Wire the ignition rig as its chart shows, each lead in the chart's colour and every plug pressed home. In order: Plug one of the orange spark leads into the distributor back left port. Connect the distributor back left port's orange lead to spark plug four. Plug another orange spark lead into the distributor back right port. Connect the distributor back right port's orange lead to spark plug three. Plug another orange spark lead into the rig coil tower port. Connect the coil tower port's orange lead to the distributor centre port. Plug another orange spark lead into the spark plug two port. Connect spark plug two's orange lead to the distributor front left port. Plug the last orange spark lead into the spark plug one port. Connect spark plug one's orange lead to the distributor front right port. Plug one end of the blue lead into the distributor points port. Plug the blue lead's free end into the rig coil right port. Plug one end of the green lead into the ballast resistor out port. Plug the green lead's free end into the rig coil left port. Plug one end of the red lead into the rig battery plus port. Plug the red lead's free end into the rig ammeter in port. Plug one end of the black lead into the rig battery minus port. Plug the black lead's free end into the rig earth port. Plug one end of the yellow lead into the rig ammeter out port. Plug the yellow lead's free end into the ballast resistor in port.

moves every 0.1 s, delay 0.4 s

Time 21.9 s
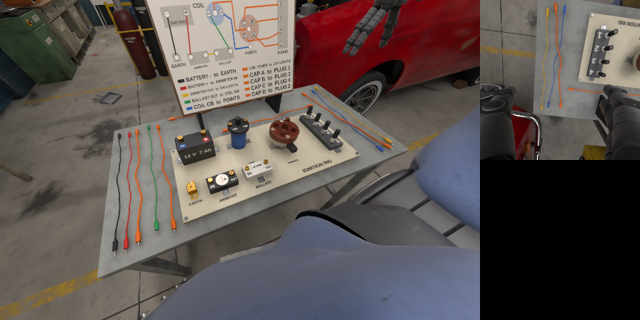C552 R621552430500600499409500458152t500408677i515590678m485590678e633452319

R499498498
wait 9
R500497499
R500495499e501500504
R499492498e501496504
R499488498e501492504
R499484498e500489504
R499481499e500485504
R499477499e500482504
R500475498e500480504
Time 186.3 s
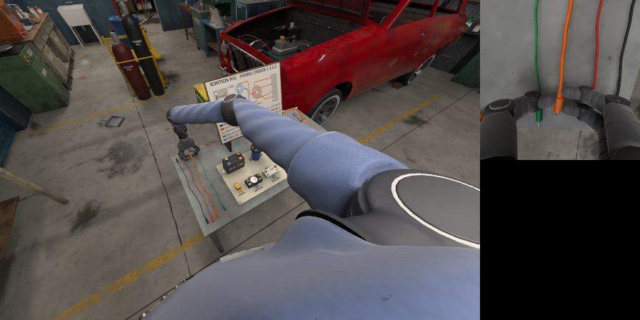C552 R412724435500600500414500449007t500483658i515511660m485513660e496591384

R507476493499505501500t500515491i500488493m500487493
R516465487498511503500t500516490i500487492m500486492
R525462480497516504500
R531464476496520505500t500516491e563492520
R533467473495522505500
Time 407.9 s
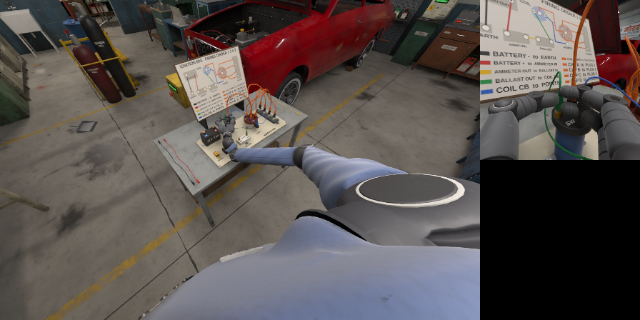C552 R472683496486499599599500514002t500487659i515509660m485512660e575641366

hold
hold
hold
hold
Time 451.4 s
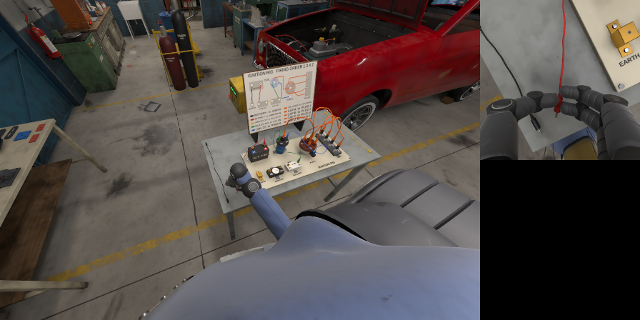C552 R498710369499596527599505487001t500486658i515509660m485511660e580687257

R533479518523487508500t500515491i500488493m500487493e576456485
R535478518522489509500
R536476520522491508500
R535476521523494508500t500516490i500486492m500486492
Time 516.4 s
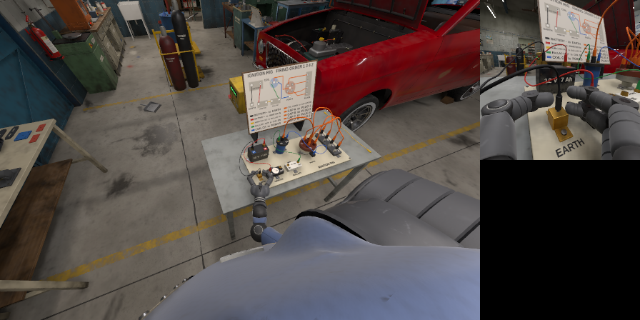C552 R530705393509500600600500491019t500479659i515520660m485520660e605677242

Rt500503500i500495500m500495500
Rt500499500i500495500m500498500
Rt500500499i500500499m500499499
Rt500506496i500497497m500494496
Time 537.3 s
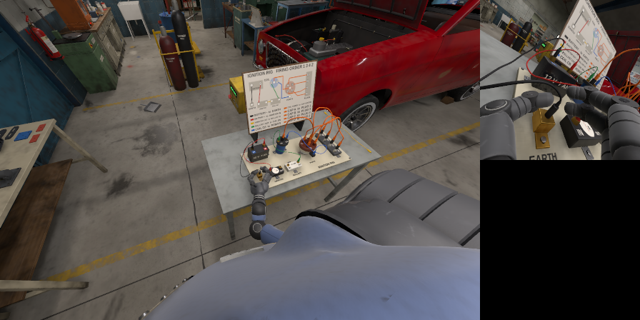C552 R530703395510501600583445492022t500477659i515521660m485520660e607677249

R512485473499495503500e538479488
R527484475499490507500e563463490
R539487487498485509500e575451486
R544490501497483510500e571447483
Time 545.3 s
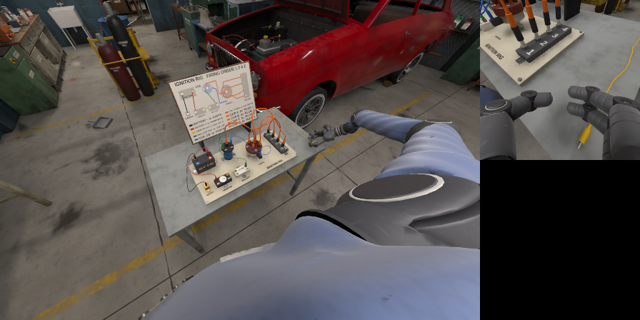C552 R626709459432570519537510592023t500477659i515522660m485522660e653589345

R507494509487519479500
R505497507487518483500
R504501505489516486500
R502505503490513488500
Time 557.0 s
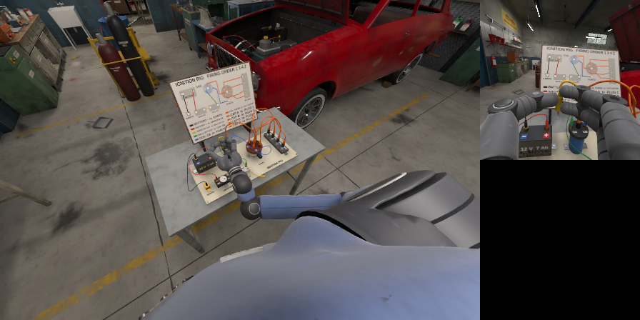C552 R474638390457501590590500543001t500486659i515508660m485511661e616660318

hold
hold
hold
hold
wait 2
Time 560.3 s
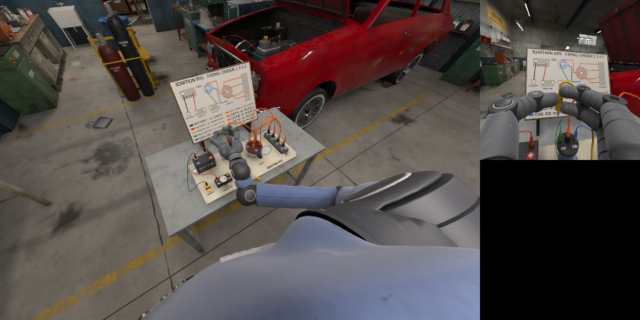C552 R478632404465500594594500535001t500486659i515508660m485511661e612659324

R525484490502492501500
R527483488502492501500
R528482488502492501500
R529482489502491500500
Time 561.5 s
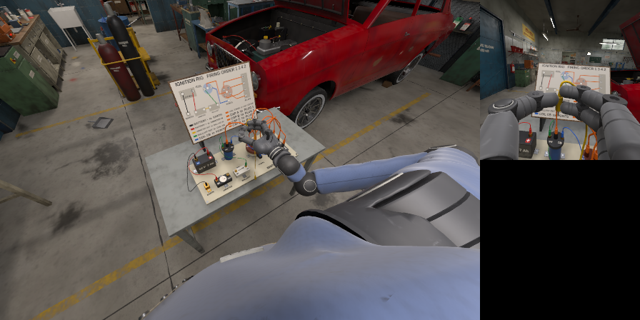C552 R508615394441496581581500559001t500486659i515508660m485511661e664597327

R533492517501500500500
R532492518
R531493517
R530493517
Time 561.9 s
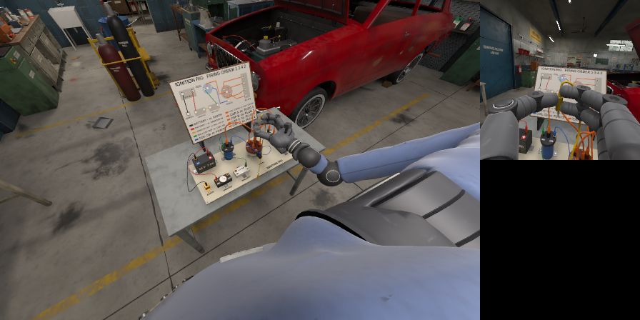C552 R523610397436495576577500564001t500486659i515508660m485511661e672564327

R527493515
R525493514
R523494513
R521495512
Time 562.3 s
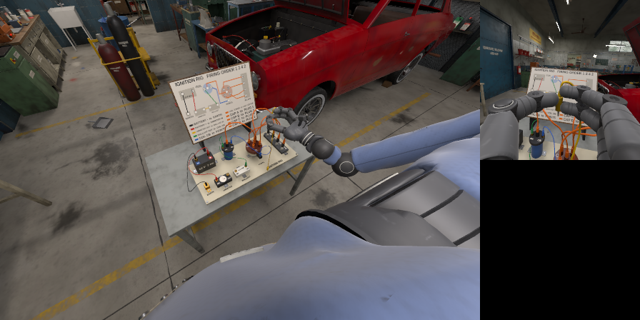C552 R537608404435494576576500565001t500486659i515508660m485511661e673544326

R519495510
R514496507
hold
R501498499
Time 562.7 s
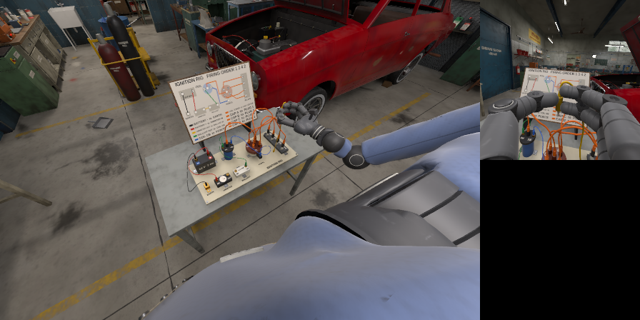C552 R548606411436494576576500565001t500486659i515508660m485511661e673531325

hold
hold
hold
hold
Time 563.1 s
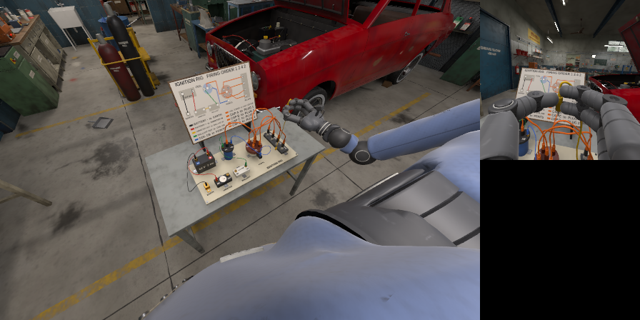C552 R554605415436494576576500564001t500486659i515508660m485511661e672526324

hold
R498498498
hold
hold
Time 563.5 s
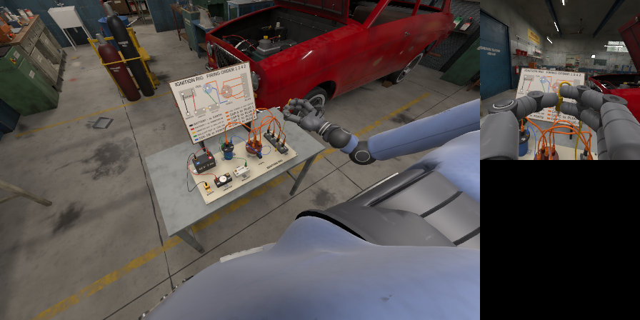C552 R554605415436494577577500564001t500486659i515508660m485511661e672526324

hold
hold
hold
hold
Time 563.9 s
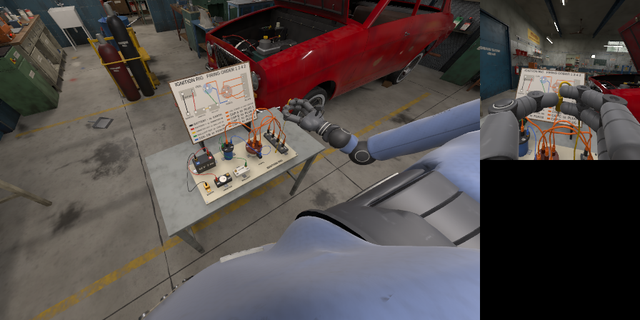C552 R554605415436494577577500564001t500486659i515508660m485511661e672527324

hold
hold
hold
hold
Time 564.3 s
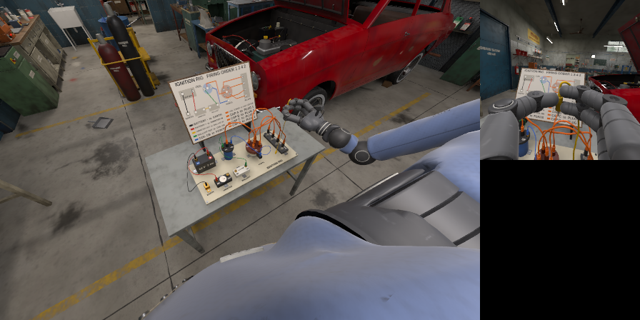C552 R554605415436494577577500564001t500486659i515508660m485511661e672527324

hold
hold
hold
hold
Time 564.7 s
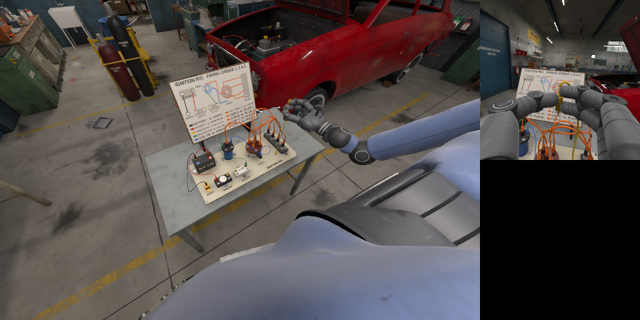C552 R554605415436494577577500564001t500486659i515508660m485511661e672526324

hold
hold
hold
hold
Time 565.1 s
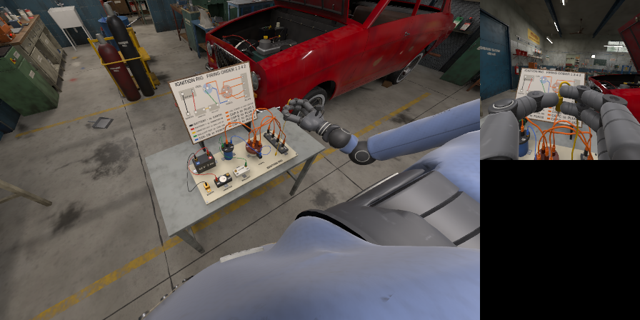C552 R554605415436494577577500564001t500486659i515508660m485511661e672526324

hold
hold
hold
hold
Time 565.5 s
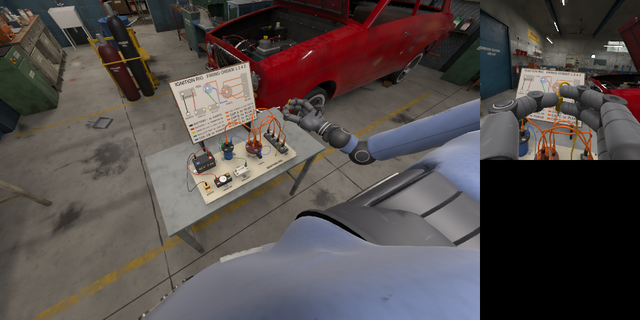C552 R554605415436494577577500564001t500486659i515508660m485511661e672526324

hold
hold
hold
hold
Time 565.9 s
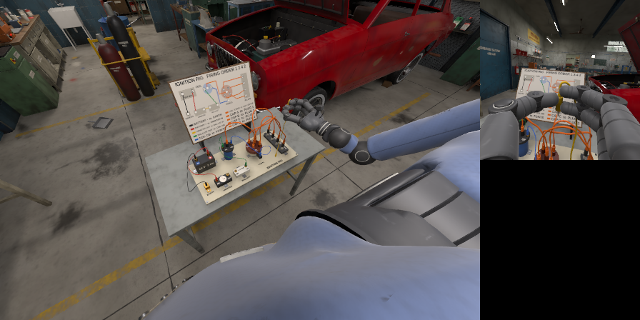C552 R554605415436494577577500564001t500486659i515508660m485511661e672526324

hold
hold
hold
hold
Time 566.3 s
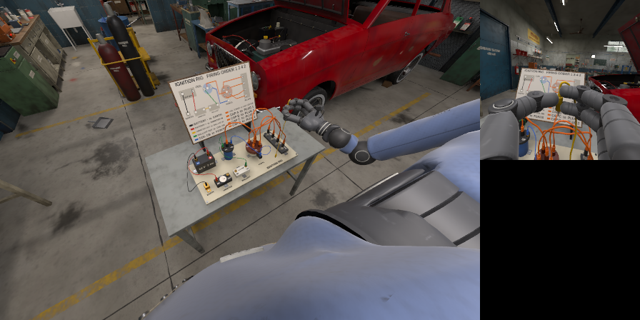C552 R554605415436494577577500564001t500486659i515508660m485511661e672526324

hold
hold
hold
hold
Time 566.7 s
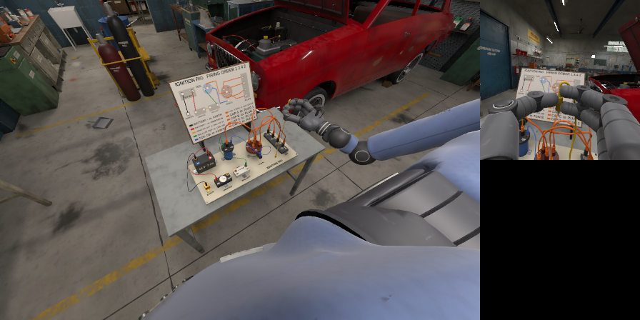C552 R554605415436494577577500564001t500486659i515508660m485511661e672526324

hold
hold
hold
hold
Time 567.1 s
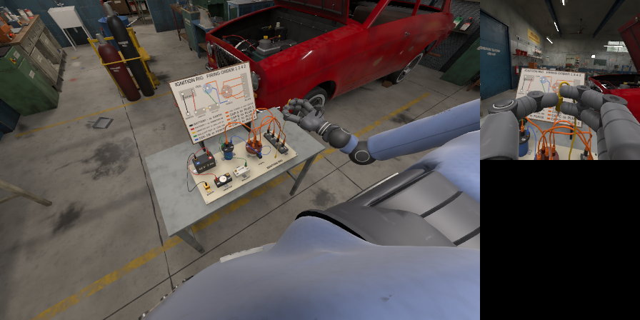C552 R554605415436494577577500564001t500486659i515508660m485511661e672526324

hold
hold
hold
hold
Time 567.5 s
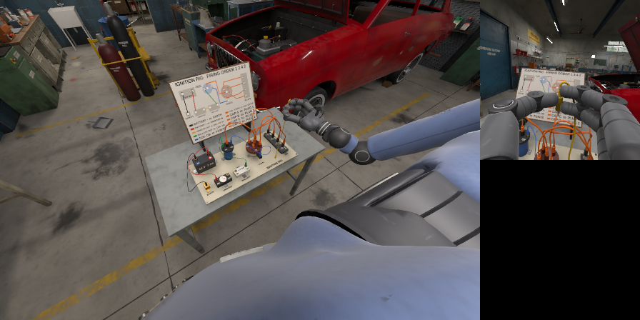C552 R554605415436494577577500564001t500486659i515508660m485511661e672526324

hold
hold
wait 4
R507503501
R515508504
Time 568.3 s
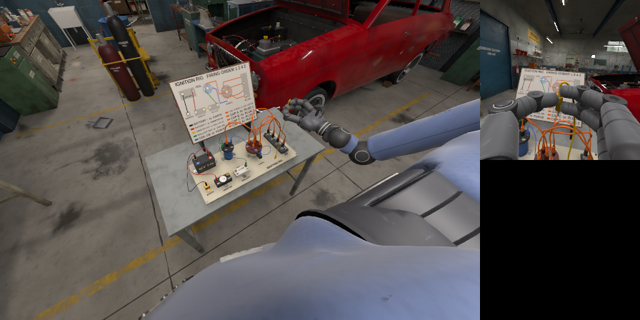C552 R554605415436494577577500564001t500486659i515508660m485511661e672526324

R521512507
R521513507
R513515500
R502516490500501500500
R487513481500502500500
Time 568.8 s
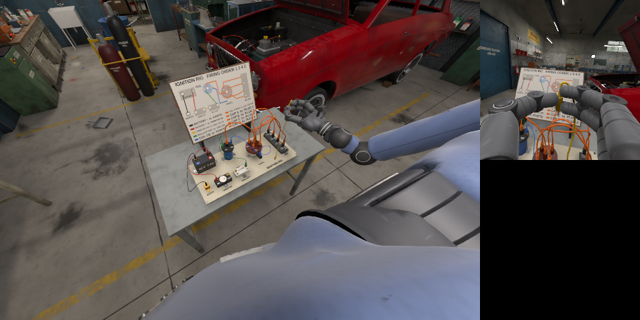C552 R557607416436494577577500564001t500486659i515508660m485511661e672526324

R475509475500502500500
R468506471500502500500
R468506471500502500500
R466508471500502500500
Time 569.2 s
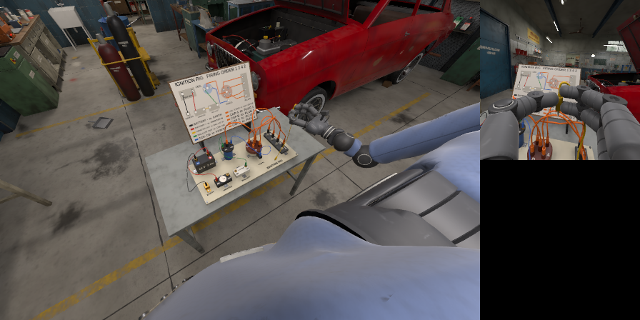C552 R562614416436494577577500564001t500486659i515508660m485511661e672529324

R465511471
R463515472499501499500
R462518474
R461521475
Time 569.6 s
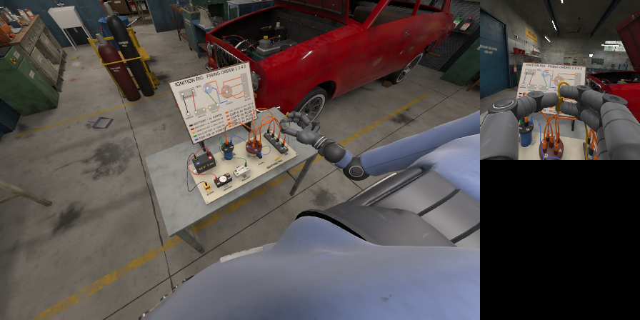C552 R551617406439494579579500562001t500486659i515508660m485511661e674541325

R461523476
R460525476
R460526476
R460526476499500499500
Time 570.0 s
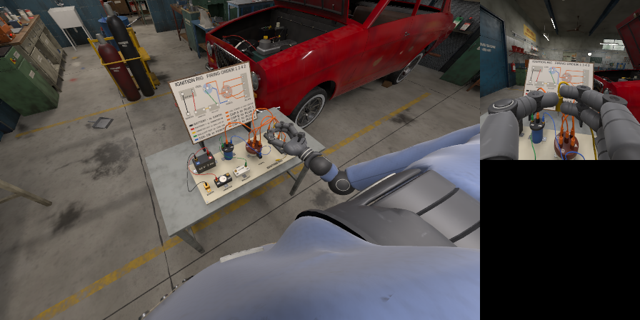C552 R536623395440496580580500560001t500486659i515508660m485511661e673563325

R462526477
R463528477
R464531478499500500500
R466533478499501499500e474551488
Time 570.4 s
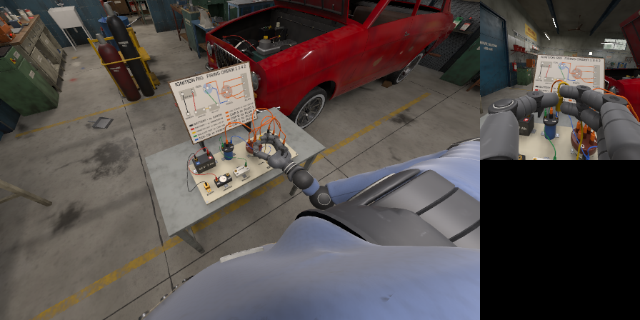C552 R520634386440495580580500560001t500486659i515508660m485511661e668593322

R468534479499501499500
R470535480499501499500
R471536481499502499500
R472534482499502499500
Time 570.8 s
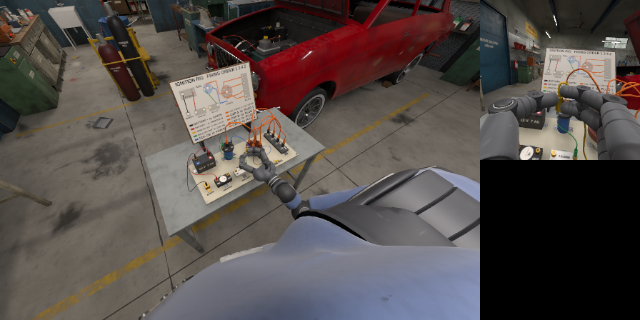C552 R505646378441497580580500559001t500486659i515508660m485511661e658619317

R473534484499502499500
R475534489e475528488
R477534496499501500500e476523493
R484529510499501500500e483513502
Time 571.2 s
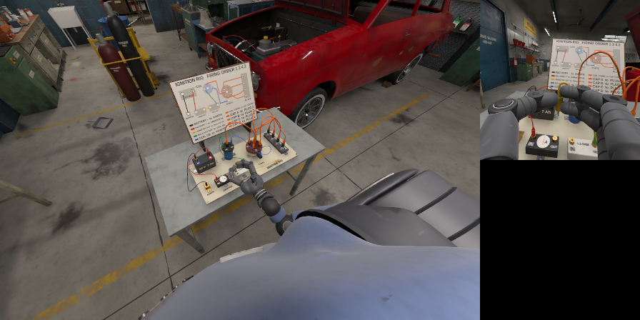C552 R492661370443498582582500557001t500486659i515508660m485511661e645640310

R490524522e489505509
R496518530499500499500e495498515
R499514531e499494516
R501511529e500493516
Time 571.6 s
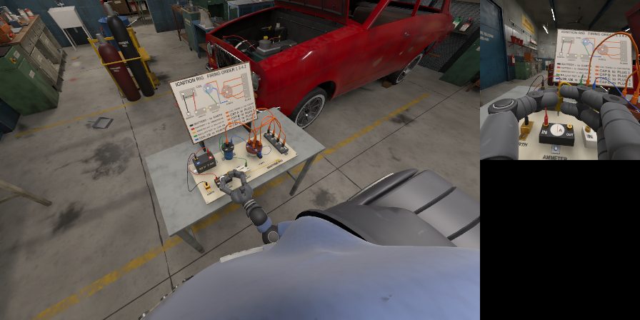C552 R482676366445499583583500555001t500486659i515508660m485511661e634654304

R500509527
R500508524
R500506521
R500505512
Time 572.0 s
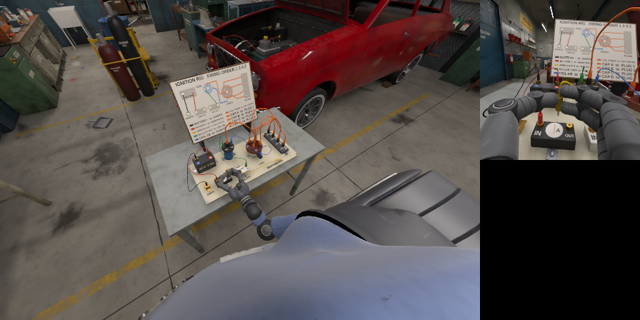C552 R480685377445499584584500555001t500486659i515508660m485511661e630656308

hold
hold
hold
hold
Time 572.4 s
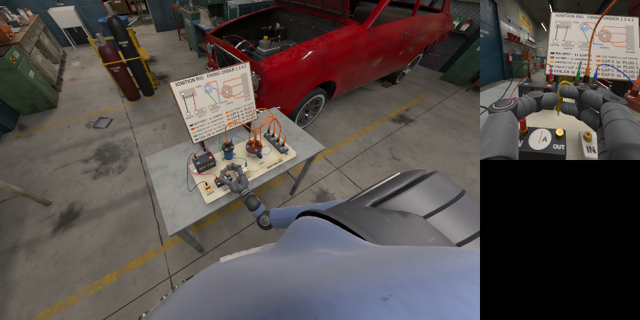C552 R480689388445500583583500555001t500486659i515508660m485511661e628654312

hold
hold
hold
hold
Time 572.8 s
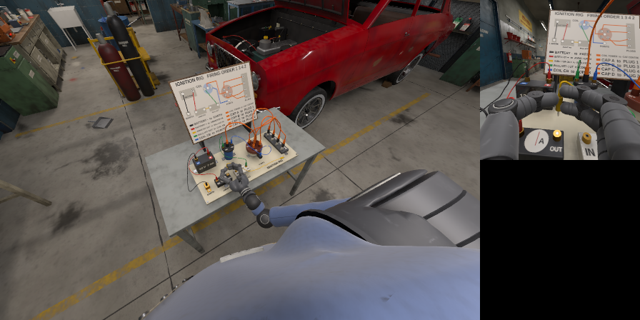C552 R480690389445500583583500555001t500486659i515508660m485511661e628654313

hold
hold
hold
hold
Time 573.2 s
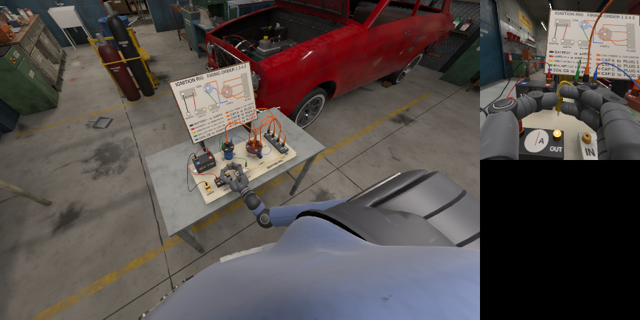C552 R480690389445500583583500555001t500486659i515508660m485511661e628654313

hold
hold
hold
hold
